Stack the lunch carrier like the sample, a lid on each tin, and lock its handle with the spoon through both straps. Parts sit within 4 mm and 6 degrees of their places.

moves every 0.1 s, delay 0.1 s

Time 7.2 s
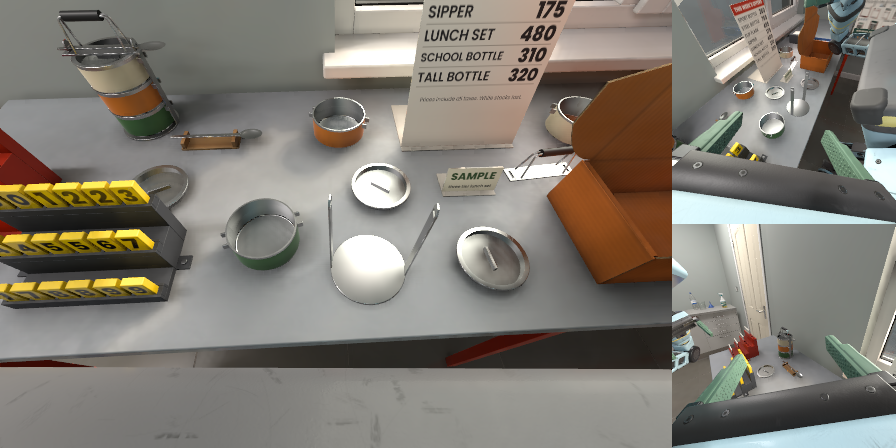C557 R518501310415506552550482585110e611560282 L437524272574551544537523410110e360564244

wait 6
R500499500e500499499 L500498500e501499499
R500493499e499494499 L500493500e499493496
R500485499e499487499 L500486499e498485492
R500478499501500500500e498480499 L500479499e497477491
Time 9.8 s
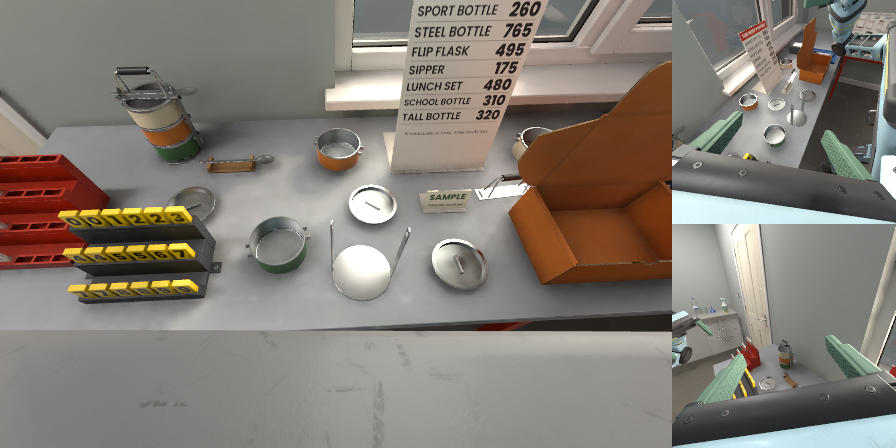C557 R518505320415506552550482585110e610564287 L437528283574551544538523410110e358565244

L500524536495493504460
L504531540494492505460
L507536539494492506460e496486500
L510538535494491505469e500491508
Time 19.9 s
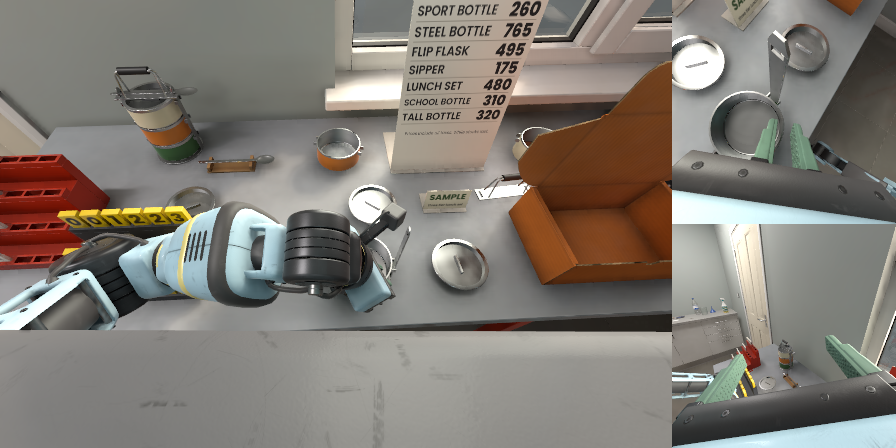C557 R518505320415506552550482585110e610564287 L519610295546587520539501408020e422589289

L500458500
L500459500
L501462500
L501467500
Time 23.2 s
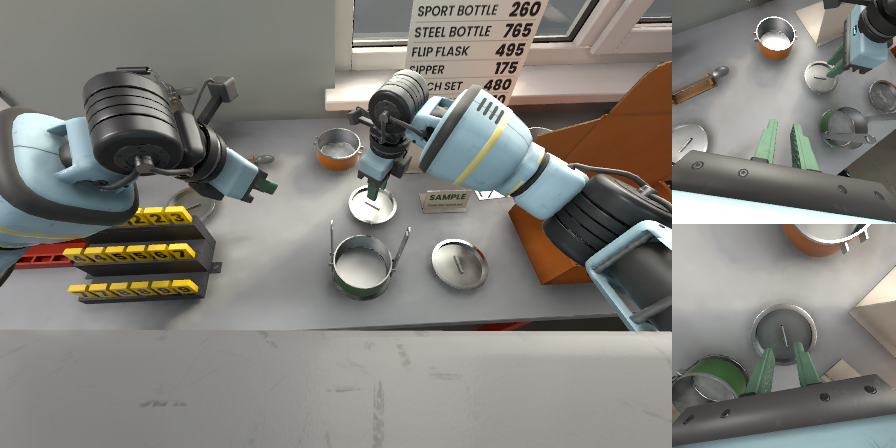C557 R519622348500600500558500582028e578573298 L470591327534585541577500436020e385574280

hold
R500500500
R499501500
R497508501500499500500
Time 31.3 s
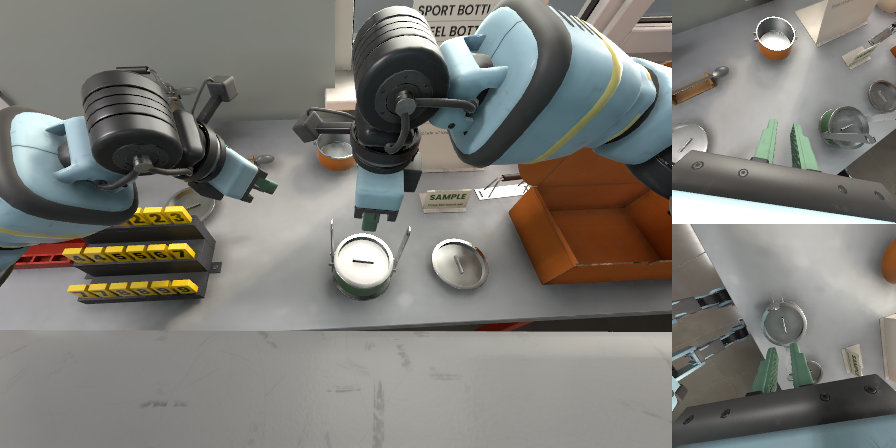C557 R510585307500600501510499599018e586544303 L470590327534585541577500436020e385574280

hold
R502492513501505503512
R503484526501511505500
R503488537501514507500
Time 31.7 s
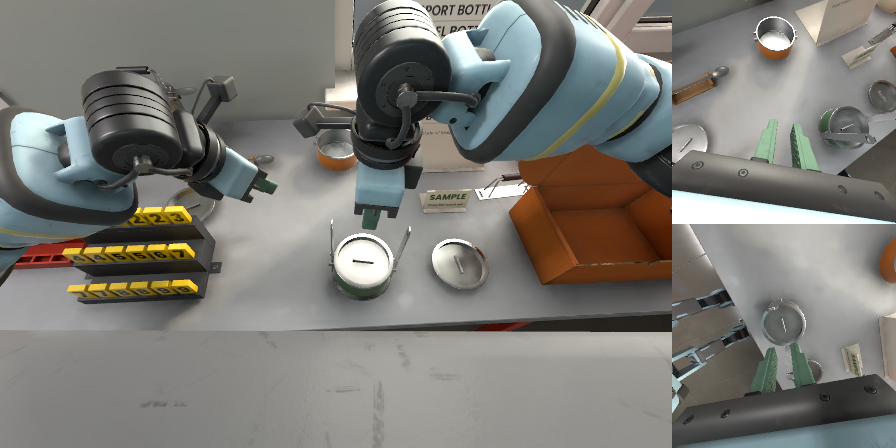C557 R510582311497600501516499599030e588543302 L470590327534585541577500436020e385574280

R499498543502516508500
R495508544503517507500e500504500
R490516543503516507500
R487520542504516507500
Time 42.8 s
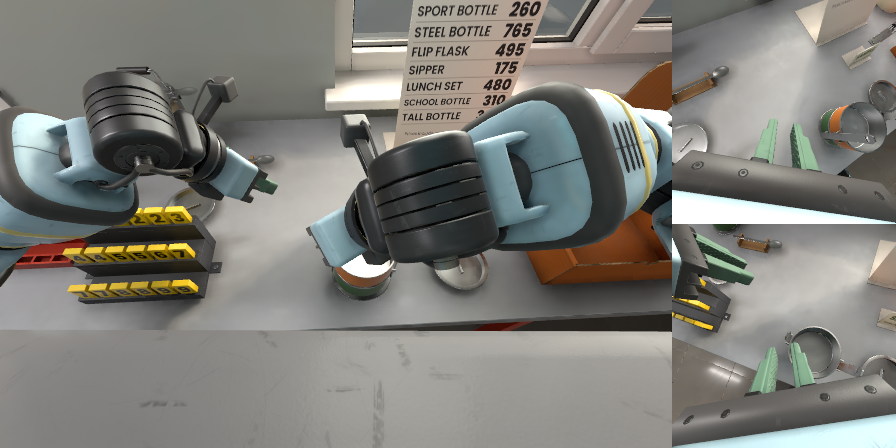C557 R498584302472586542583500556020e586550302 L470591327534585541577500436020e385574280

R516496502498502499508
R533493505496505498500
R545491508494507497500
R550491509493507496500e543488480
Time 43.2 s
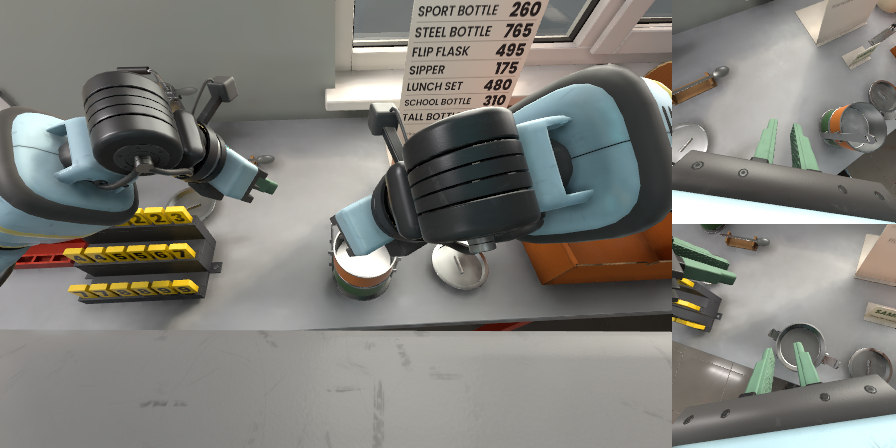C557 R510582304477589539586501551028e597548298 L470591327534585541577500436020e385574280

R552493509493508496500e545489475
R553498509493508496500e543495471
R553506509493508496500e541500468
R551515508492508497500e536505467
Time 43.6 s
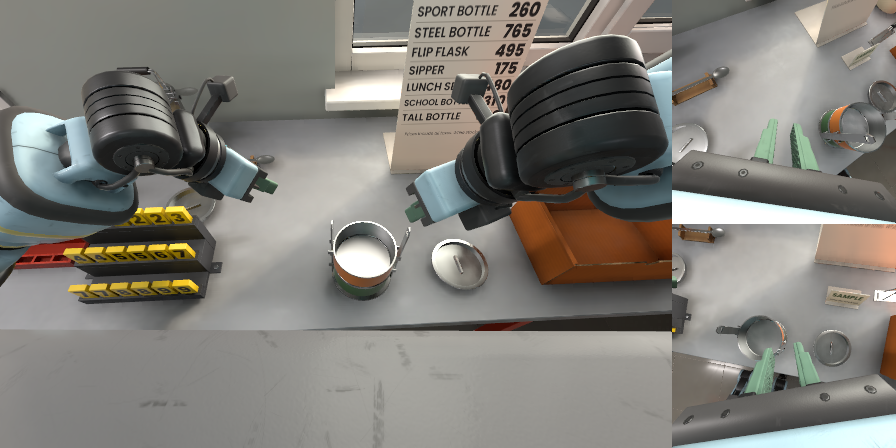C557 R533581308486594531592500540028e616546285 L470591327534585541577500436020e385574280

R546525507492508497500e530508469
R541534506492508497500
R534541504493508497500
R528546502493508498500
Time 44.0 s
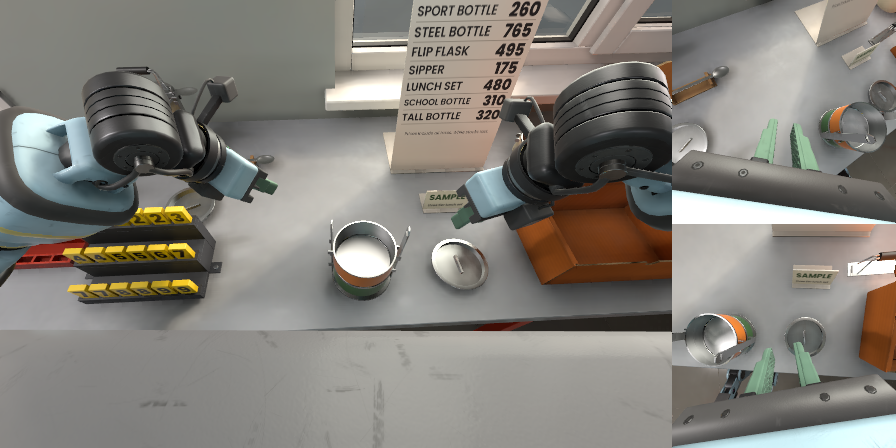C557 R552595311493598521596501528028e627550273 L470591327534585541577500436020e385574280

R522549501493508498500
R517549501493508498500
R512545500493507498500
R508537500495506499500e498510499
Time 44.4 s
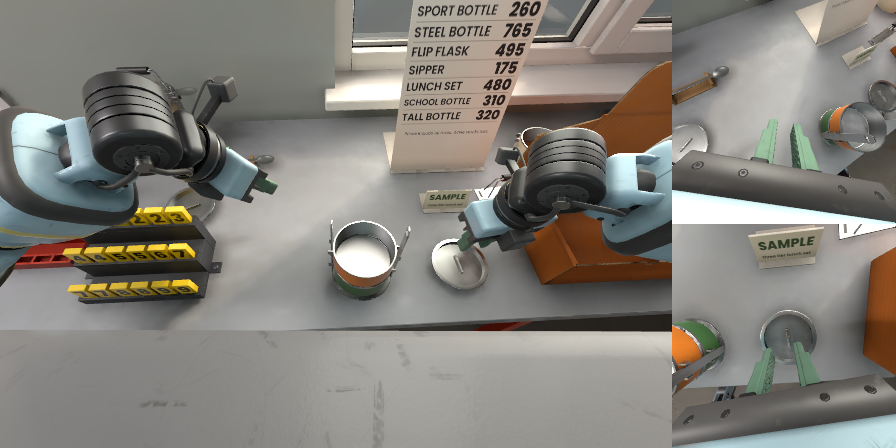C557 R560616311498599510599501517028e628558269 L470591327534585541577500436020e385574280

R504521500497504500500
hold
hold
R500499500
hold
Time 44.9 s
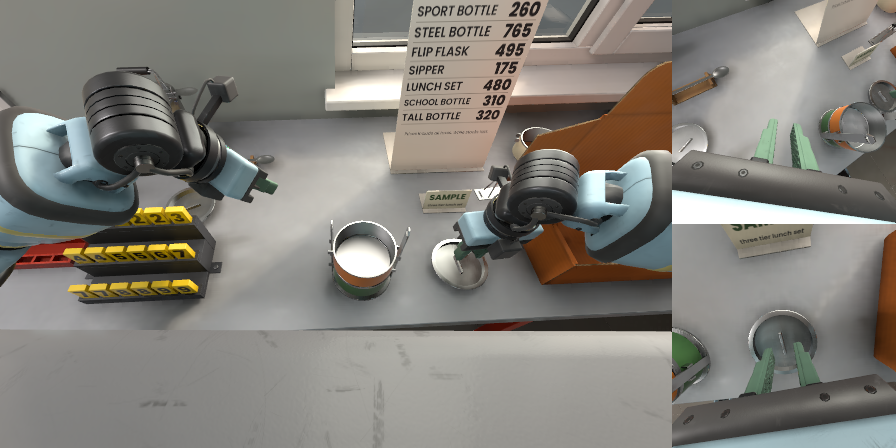C557 R561622311498600508599501513028e628559269 L470591327534585541577500436020e385574280

hold
R499508500
R498516500500501500500
R498520500500502499500
R498518501
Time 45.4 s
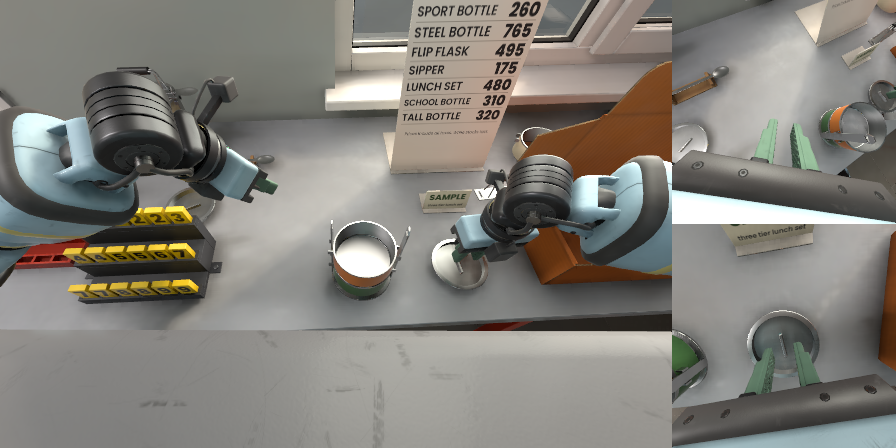C557 R560626312498600507599501512028e627562269 L470591327534585541577500436020e385574280

R499514501
R500510500
R500505500
R500502500
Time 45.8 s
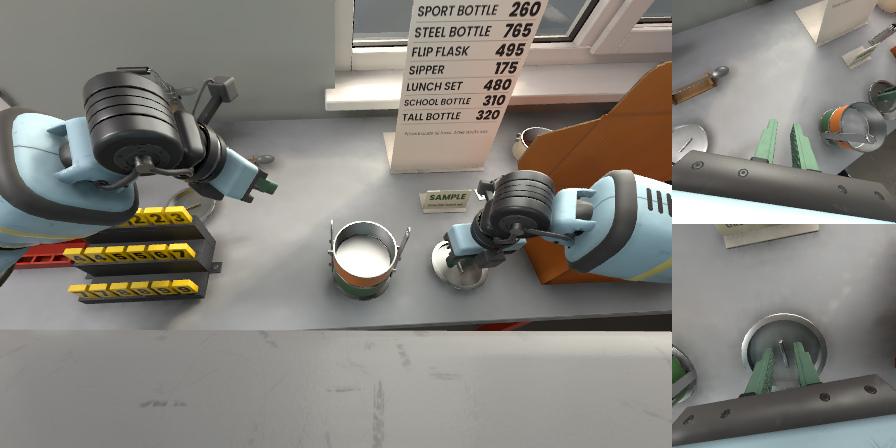C557 R560632312499600508599500512028e626564270 L470591327534585541577500436020e385574280

hold
R500500500500501500472
hold
hold
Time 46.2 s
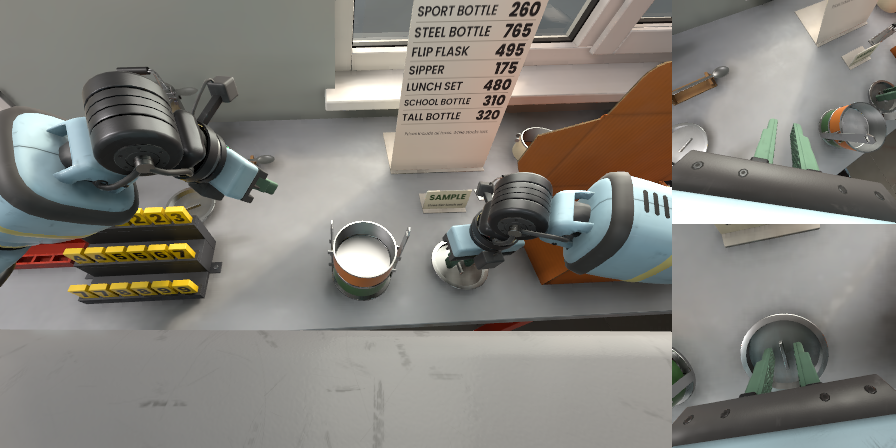C557 R560632312499600508599500511014e626564270 L470591327534585541577500436020e385574280

hold
hold
hold
R500490500500498500500
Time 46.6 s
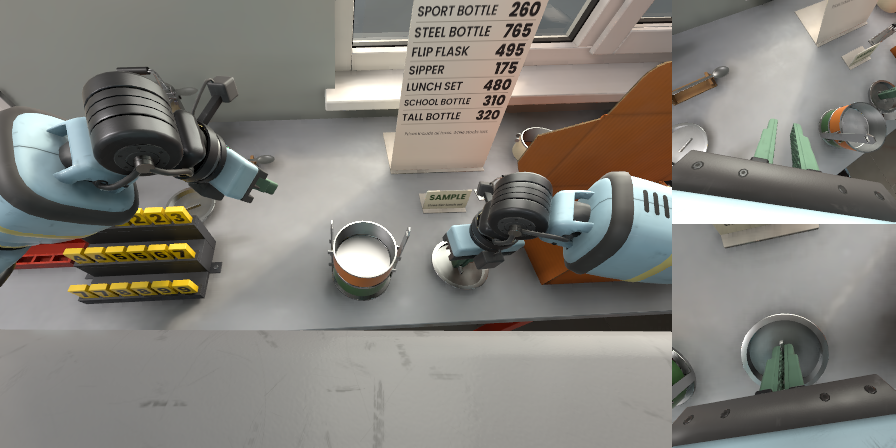C557 R560632312499600508599500511004e626564270 L470591327534585541577500436020e385574280

R499479500500495500500
R498471500500490500500
R498467500500485500500
R497464500500483500500
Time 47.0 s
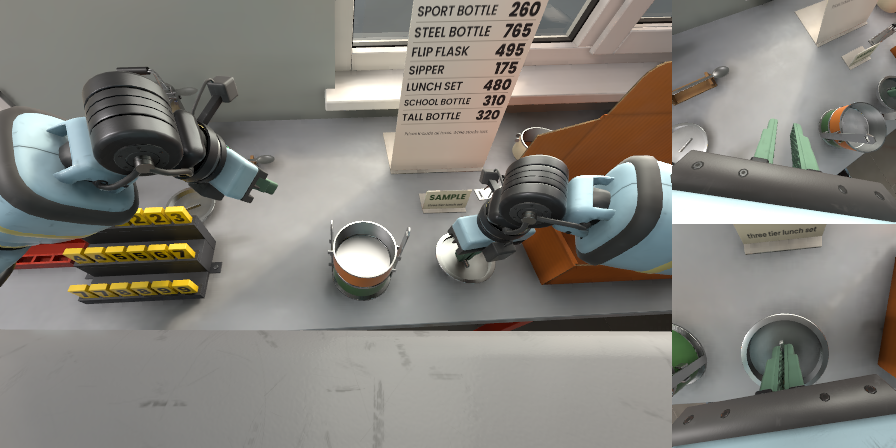C557 R559620312498600508597500525004e627560270 L470591327534585541577500436020e385574280

R496464500500482500500e501482505
R494465500499482500500
R493465500499482500500
R491466500500482501500
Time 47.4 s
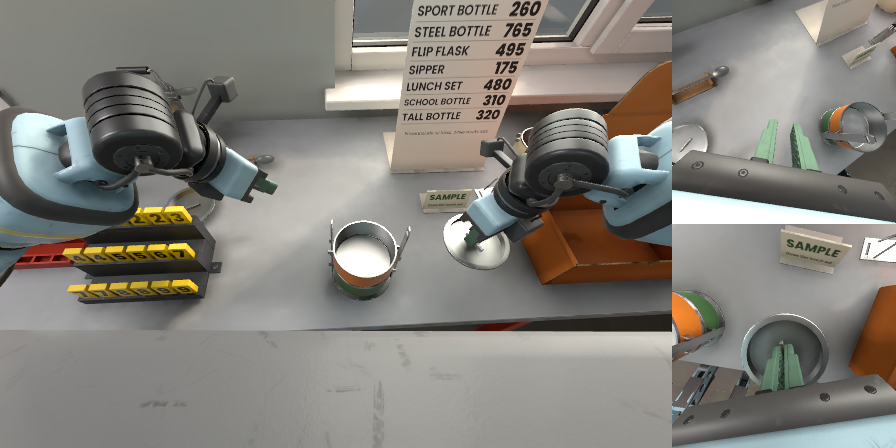C557 R557604312496600507586500551004e627552272 L470590327534585541577500436020e385574280

R490466500500482501500
R487467500500482500500
R484469500500483500500
R479471500500483500500
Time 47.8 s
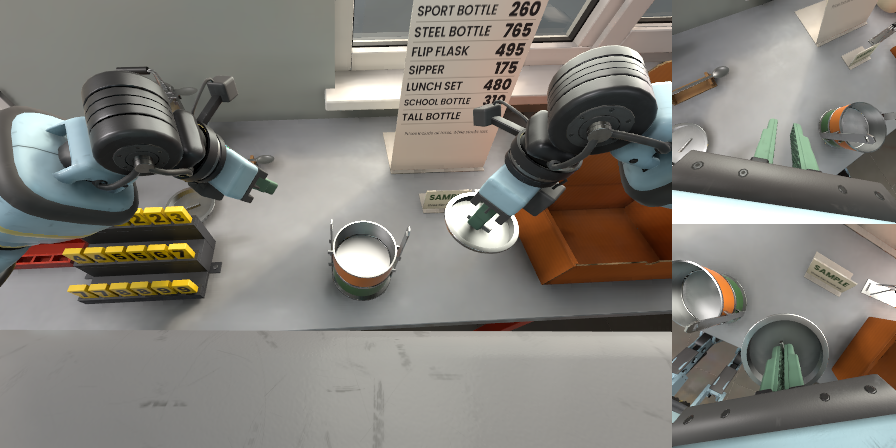C557 R551590311494600506569500572004e624547277 L470590327534585541577500436020e385574280

R475475500500482500500
R471481500500482500500e477489523
R468486500500483500500
R466492500500483500500
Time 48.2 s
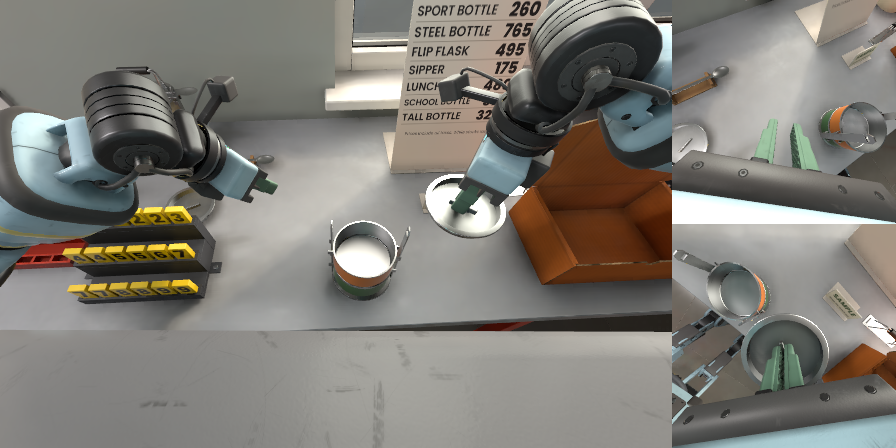C557 R539581311493600504547500588004e615543287 L470590327534585541577500436020e385574280

R465498500500482500500
R465502500500482500500
R465505500500483501500
R468505500500485501500
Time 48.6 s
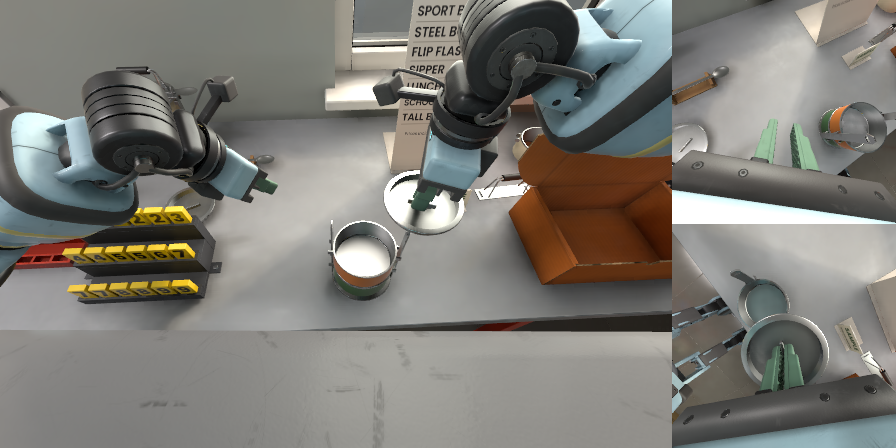C557 R523581311492600501521500598004e601544296 L470590327534585541577500436020e385574280

R473504500500489500500
R484503500500494500500
hold
hold
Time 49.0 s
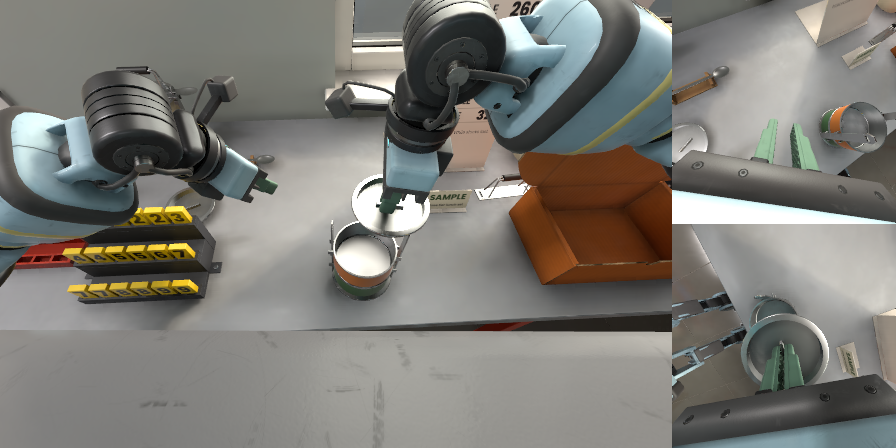C557 R516583311492600500511500599004e595545299 L471590327534585541577500436020e385574280

hold
R490502505
R481505509500501500500
R485512507
